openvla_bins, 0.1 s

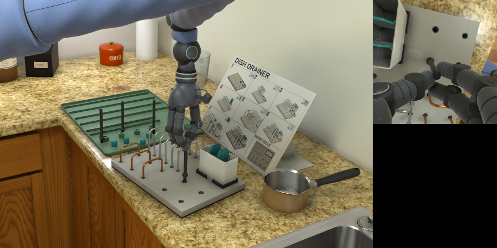R -5 52 1496, -2 96 27, -66 19 -72, 0, tips 0 -11 176, 15 11 178, -15 2 175. Base. Camera 839, 4 -90 -43

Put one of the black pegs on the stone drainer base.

128 129 129 128 128 128 0 128 128 128 128 128 128 128 128 128 128 128 128
